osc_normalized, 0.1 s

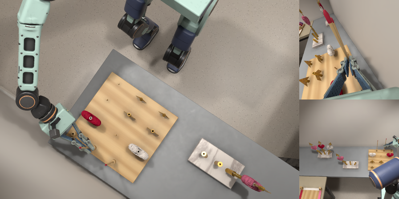R 649 99 889, 13 77 -63, 98 -17 -1, 4. Base. Camera 516 261 2158, -10 -6 -99, -57 82 0

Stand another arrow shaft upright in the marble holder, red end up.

[-0.067, 0.027, 0.101, 0.000, 0.000, 0.000, 1.00, 0.000, 0.000, 0.000]
